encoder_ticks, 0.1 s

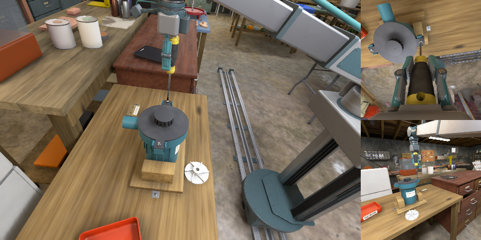R joints -5 107 167 170 0 -107 -166, 811 64 369, 0 0 -100, -15 -99 0, 32. Torso joints 674. Base. Camera 777 561 607, -4 -73 -69, -99 -5 11
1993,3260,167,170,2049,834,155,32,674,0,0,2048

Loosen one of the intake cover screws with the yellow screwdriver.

1993,3259,167,170,2048,836,144,23,674,0,0,2048
